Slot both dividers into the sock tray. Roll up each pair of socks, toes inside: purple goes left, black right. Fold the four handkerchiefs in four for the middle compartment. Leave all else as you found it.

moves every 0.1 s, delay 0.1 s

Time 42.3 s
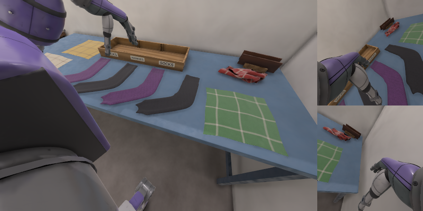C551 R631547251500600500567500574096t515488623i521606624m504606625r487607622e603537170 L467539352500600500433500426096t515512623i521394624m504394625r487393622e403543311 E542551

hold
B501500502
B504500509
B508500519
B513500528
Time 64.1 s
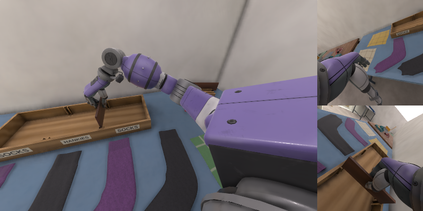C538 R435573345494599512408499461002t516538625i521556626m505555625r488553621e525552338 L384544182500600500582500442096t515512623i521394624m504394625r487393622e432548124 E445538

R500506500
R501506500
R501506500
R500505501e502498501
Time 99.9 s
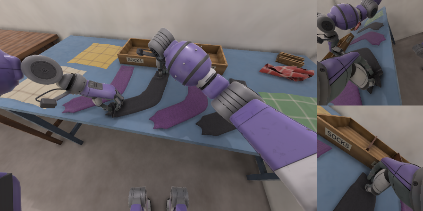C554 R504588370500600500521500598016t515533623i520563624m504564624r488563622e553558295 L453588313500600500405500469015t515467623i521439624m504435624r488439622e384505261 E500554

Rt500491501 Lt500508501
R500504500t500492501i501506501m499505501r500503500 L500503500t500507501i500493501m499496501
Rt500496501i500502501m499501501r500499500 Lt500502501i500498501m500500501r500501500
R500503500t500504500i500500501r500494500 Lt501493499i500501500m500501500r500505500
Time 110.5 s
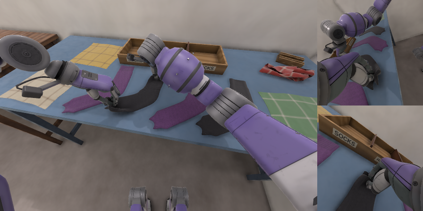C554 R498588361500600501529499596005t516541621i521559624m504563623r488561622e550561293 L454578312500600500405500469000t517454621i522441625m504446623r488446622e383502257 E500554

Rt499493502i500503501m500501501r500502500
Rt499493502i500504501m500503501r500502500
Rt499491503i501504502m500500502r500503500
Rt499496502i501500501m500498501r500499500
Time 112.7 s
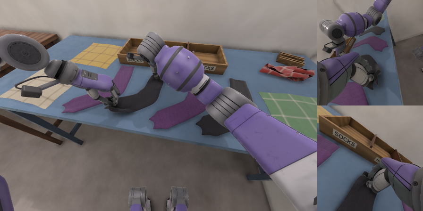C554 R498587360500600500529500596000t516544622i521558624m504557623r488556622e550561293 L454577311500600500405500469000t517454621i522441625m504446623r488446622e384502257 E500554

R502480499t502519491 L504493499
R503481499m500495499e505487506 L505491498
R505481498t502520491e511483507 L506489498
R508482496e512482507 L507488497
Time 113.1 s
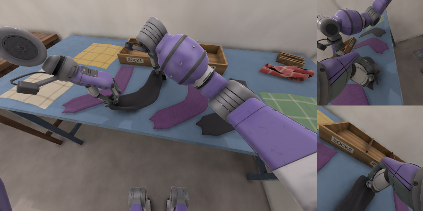C554 R500577360500600500529500596000t516544622i522558625m504556624r488555622e552555296 L456573311500600500405500469000t517454621i522441625m504446623r488446622e384499257 E500554

R508482496i498485495m500495498r500499500e514483505 L508487497
R508482496t502520490i498484494e514482505 L508487497
R509483496r500499500e514483504 L508486497
R509483496t503521490m501494498r500499500e511487502 L509486496
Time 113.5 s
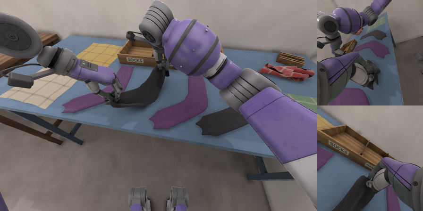C554 R503569358500600500529500596000t515544622i520558625m504556624r488554622e558547298 L460567310500600500405500469000t517454621i522441625m504446623r488446622e385496256 E500554

R509484496e508491501 L508487497
R507486496i500484494 L507488497
R506489497i500483494r500499500 L505491498
R504492498m500494497 L504494499
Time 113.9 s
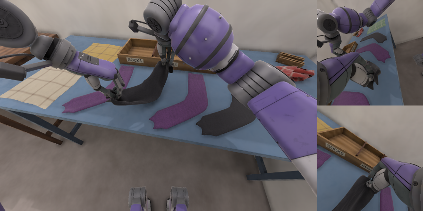C554 R507563356500600500529500596000t515544622i521558625m504556625r488553622e561544299 L463562308500600500405500469000t517454621i522441625m504446623r488446622e387493256 E500554

R502496499t503522489 L502497499
Ri499483493
L500500500
hold
hold
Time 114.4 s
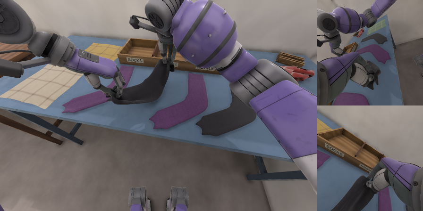C554 R507562356500600500529500596000t515544622i521558626m504555624r488552622e561544299 L463561308500600500405500469000t517454621i522441625m504446623r488446622e387493256 E500554

R501497500 L501498500
R502494500 L502495500
R503491500 L503491499
R504489499 L503490499
R504488499 L504489499
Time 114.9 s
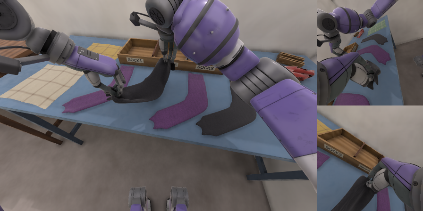C554 R508560356500600500529500596000t515544622i521558626m504555624r488552622e561543299 L464559308500600500405500469000t517454621i522441625m504446623r488446622e387492256 E500554

R504488499 L504490500
R503491500e504492501 L503492500
R502495500e504491501 L501495500
R501497500e504494500 L500497500
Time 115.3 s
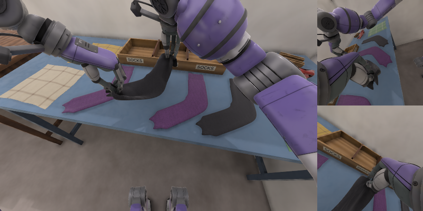C554 R510555356500600500529500596000t515544622i521558626m504555624r488552622e563539300 L466555308500600500405500469000t517454621i522441625m504446623r488446622e388490255 E500554

L500499500
hold
hold
B500499500
B499496500
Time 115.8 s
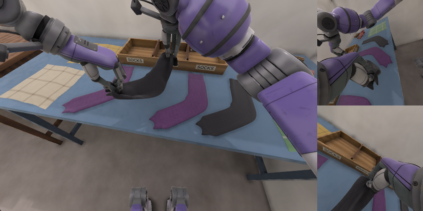C554 R510555356500600500529500596000t515544622i521558626m504555624r488552622e563538300 L466554308500600500405500469000t517454621i522441625m504446623r488446622e388490255 E500554

B498490500
B496484500
B495479500
B494475500
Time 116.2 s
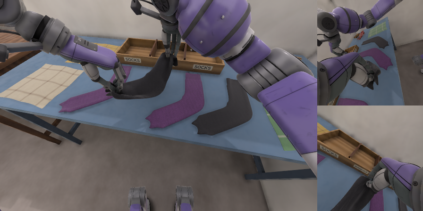C554 R510555356500600500529500596000t515544622i521558626m504555624r488552622e562538300 L466554308500600500405500469000t517454621i522441625m504446623r488446622e387490256 E500554

B493471500
B492468500
B492466500
B492464500
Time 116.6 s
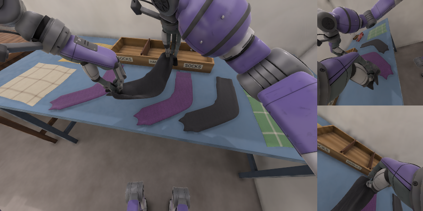C554 R510555356500600500529500596000t515544622i521558626m504555624r488552622e563538300 L466554308500600500405500469000t517454621i522441625m504446623r488446622e388490255 E500554

B492465500
L500500500 B491465500
B492467500
B493470500
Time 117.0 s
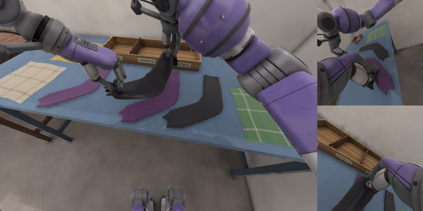C554 R510555356500600500529500596000t515544622i521558626m504555624r488552622e563538300 L466554308500600500405500469000t517454621i522441625m504446623r488446622e388490255 E500554

B494473500
B494477501
B496482501
B497487500
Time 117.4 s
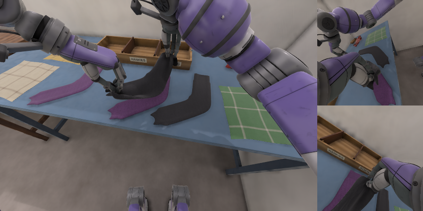C554 R510555356500600500529500596000t515544622i521558626m504555624r488552622e563538300 L466554308500600500405500469000t517454621i522441625m504446623r488446622e388490255 E500554

B498494499
hold
hold
hold
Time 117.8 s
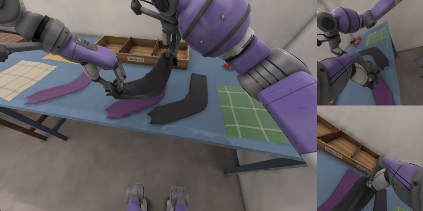C554 R510555356500600500529500596000t515544622i521558626m504555624r488552622e563538300 L466554308500600500405500469000t517454621i522441625m504446623r488446622e388490255 E500554

hold
hold
hold
hold
R506500499 L505500499
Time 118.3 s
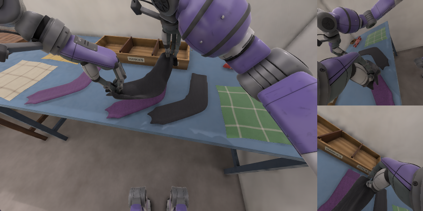C554 R510555356500600500529500596000t515544622i521558626m504555624r488552622e563538300 L466554308500600500405500469000t517454621i522441625m504446623r488446622e388490255 E500554

R512500497e514497497 L511500498
R518500495500499500500e523493495 L518500497
R522500494e527491494 L522500497
R524500494e528492492 L522501496
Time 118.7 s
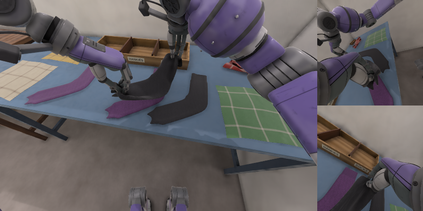C554 R517555354500600500528499596000t515544622i521558626m504555624r488552622e572536298 L473554307500600500405500469000t517454621i522441625m504446623r488446622e393486259 E500554

R524500494499499500500e526496491 L522500496
R524500494e524499490 L523500496
R524500494500499500500 L523501496
R524500494500499500500 L522500496e516491511
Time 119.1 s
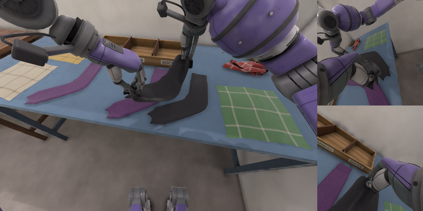C554 R527555351500600500527500596000t515544622i521558626m504555624r488552622e582535293 L483555305500600500405500469000t517454621i522441625m504446623r488446622e400480264 E500554

R524500493 L522500496e514496512
R524500494499499500500 L522500497e514497512
R523500494 L522500497e515498513
R523500494500499500500 L523500496e515498513
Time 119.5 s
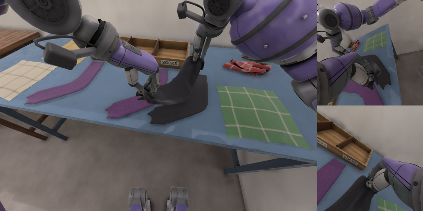C554 R538555348500600500526500597000t515544622i521558626m504555624r488552622e591536288 L493555303500600500405500469000t517454621i522441625m504446623r488446622e407478269 E500554

R524501494 L522501496e516498512
R524503494500499500500 L522503496e515500513
R522505495 L521505496e509511518
R521509495 L521509496e505525525
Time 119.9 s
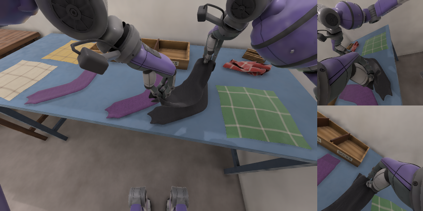C554 R548556345500600500524500597000t515544622i521558626m504555624r488552622e599537281 L502556301500600500405500469000t517454621i522441625m504446623r488446622e413479276 E500554

R519513496 L519514497e502535528
R516518497 L515518499e501540527
R512521500 L511520501e500541523
R505522503 L504522503e499532515
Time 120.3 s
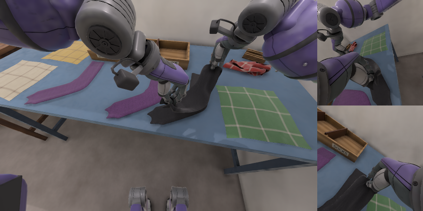C554 R555563344500600500524500597000t515544622i521558626m504555624r488552622e605539275 L509563301500600500405500469000t517454621i522441625m504446623r488446622e414495287 E500554

R499523506 L499523506e496526509
R494522507 L494522507e492525505
R492522508e492514503 L492522508e493522502
R492522508 L492522508
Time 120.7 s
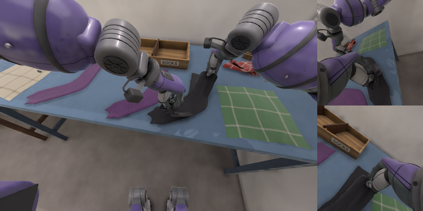C554 R554573347500600500524500597000t515544622i521558626m504555624r488552622e603544275 L507573304500600500405500469000t517454621i522441625m504446623r488446622e412506290 E500554

R492522508 L493522507
R494521506 L494522506
R495520505 L495520506
R497516503 L496515504
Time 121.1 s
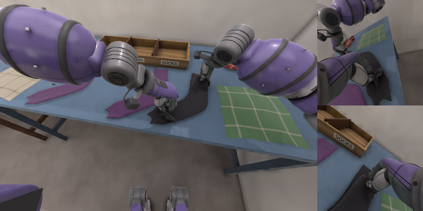C554 R551583350500600500524500597000t515544622i521558626m504555624r488552622e600549276 L505583306500600500405500469000t517454621i522441625m504446623r488446622e411511291 E500554

R498511502 L498510502
R499505501 L499506500
hold
hold
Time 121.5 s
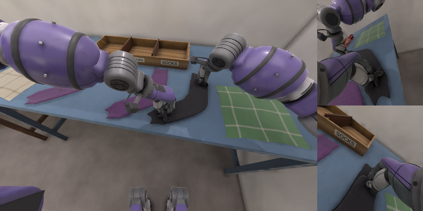C554 R550585351500600500524500597000t515544622i521558626m504555624r488552622e600551276 L504586307500600500405500469000t517454621i522441625m504446623r488446622e411513291 E500554

R500502500 L499501500
R500503501t502517493i499486495m500496498r500501500 L499502500t500485493i498514495
R501503502t501504498i500494497m500500499r500504500 L498503500t500491496i498511497m500502500r500499500
R501503502t500493502i500500499m500503501r500506500 L498502499t498503501i499504499m500497501r500495500
R501502503t500488502i501504500m500506501r500508500 L498501499t498512503i499499500m500493502r500493500
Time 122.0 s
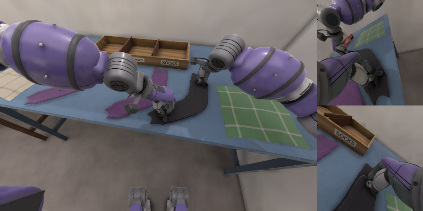C554 R550586351500600500524500597000t515544622i520558626m504556624r488554622e599551276 L504586307500600500405500469000t517454621i522441625m504446624r488446622e411513291 E500554

Ri500503500m500504501r500505500 L498501499t498512503m500494501r500495500
R501500503t500487501i500506500m500506500r500506500 L498500499t499514502i500494501m500494501r500494500
R501500503t500492500i500502500m500502500r500502500 L498500499t500505500i500498500m500498500r500498500
R500500503t500490500i500505500m500505500r500505500 L498500499t500505500i500496500m500496500r500495500
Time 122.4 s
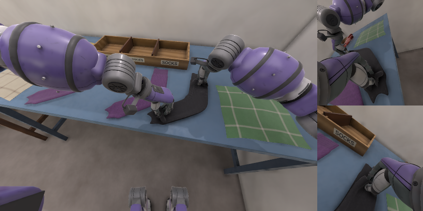C554 R551587352500600500524500597015t515531624i521561625m504561625r488561622e599551277 L503587306500600500405500469013t515467624i521439625m504439625r488439622e410514290 E500554

R500500503t500498500i500503500m500503500 L498500499t500501500i500498500m500498500r500498500
R501500503t500498500i500505500m500505500r500506500 L498500500t500504500i500495500m500495500r500495500
R501500502m500504500 L497500500t500502500i500498500m500498500r500498500
R501500502t500498500i500505500m500505500r500505500 Lt500505500i500496500m500496500r500496500
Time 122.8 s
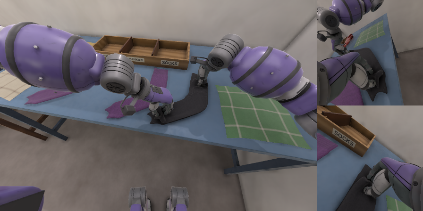C554 R551587354500600500524500597028t515524624i521567625m504567625r488568622e598551277 L502587306500600500405500469022t515472624i521434625m504434625r488434622e409513289 E500554

R500500503i500503500m500503500r500503500 L498500499t500503500i500498500m500498500r500498500
R500500503t500496500i500504500m500504500r500504500 L498500499t500505500i500495500m500496500r500496500
R500500503t500498500r500502500 L497500499t500502500i500498500m500498500r500498500e496504498
R501500503t500496500i500504500m500504500r500504500 Lt500504500i500496500m500495500r500496500
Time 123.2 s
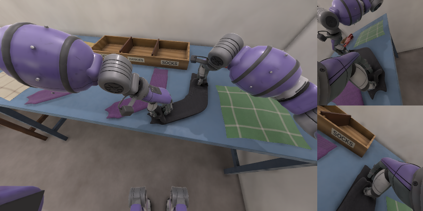C554 R551587355500600500524500597034t515522624i521571625m504571625r488572622e598551278 L501587306500600500405500469029t515475624i521431625m504431625r488431622e408513289 E500554

R501499503t500498500r500502500 L498500499t500502500i500498500m500497500
R501499503t500494500i500505500m500505500r500505500 L498499500t500505500i500495500m500496500r500495500
R500500502t500498500i500502500m500502500r500502500 L498500499t500502500i500498500m500498500r500498500
R501500503t500495500i500505500m500505500r500505500 L498500499t500505500i500496500m500496500r500496500
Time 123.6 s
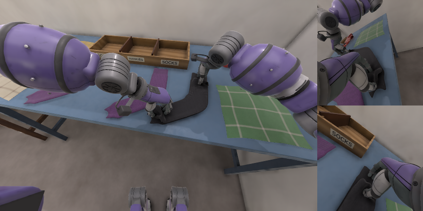C554 R552586356500600500524500597045t515517624i521577625m504577625r487577622e598551278 L500586305500600500405500469039t515480624i521426625m504426625r488425622e407514288 E500554

R501500503t500498500i500502500m500502500r500502500 L498500499t500502500i500498500m500498500r500498500
R501500503t500495500i500505500m500505500r500505500 L498500499t501505500i500495500m500496500r500496500
Rr500504500 L498500499m500497500
R500500501
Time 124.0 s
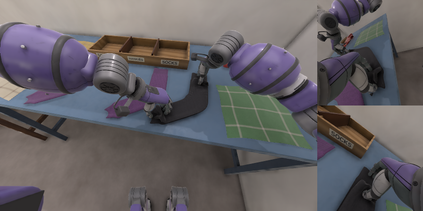C554 R552586357500600500524500597053t515513624i521581625m503581625r487581622e597551279 L499586305500600500405500469047t515484624i521422625m504422625r488422622e406514287 E500554

Lt500501500
hold
hold
R500495500 L500495500
R500489500e502491501 L500489500
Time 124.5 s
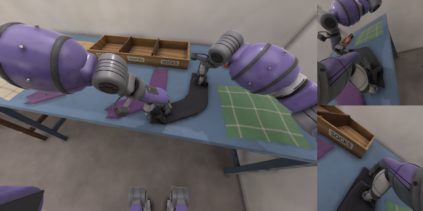C554 R552586357500600500524500597056t515511624i521582625m503583625r487583622e597551279 L499586305500600500405500469050t515486624i521421625m504421625r488421622e406514287 E500554

R500483500e502489502 L499483500
R501479500 L500479500
R500477500 L500477500
R500477500 L500477500
